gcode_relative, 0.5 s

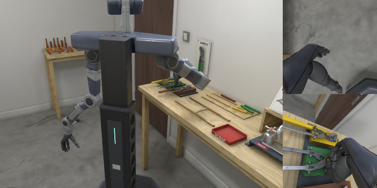R 620 -185 894, 3 1 -100, 93 36 3, 3, tips 18 33 106, 18 58 108, 6 45 63, -10 42 57, -22 42 51. L 107 468 496, -9 -47 -88, -15 -87 48, 96, tips 15 12 123, 21 -106 124, 4 -106 125, -13 -107 122, -28 -104 102. Base. Camera -1187 -453 1612, 87 26 -41, 29 -96 0

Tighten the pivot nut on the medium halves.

T1 G91 G1 X-2.1 Y-0.6 Z0.1 A0.1 B-0.5 C-52.6 S0.1
